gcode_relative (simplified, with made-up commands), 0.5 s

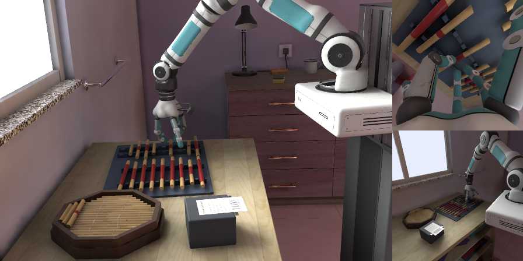R 561 -299 57, 0 0 -100, 100 -6 0, 23, tips 0 -20 146, 112 -36 129, 11 16 147, -12 15 147, -113 -36 129. Base. Camera 649 1249 588, -11 -94 -31, -99 13 -4

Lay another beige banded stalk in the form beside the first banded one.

G91 G1 X0.0 Y-0.1 Z-1.7 A0.1 B0.2 C-0.8 S23.1
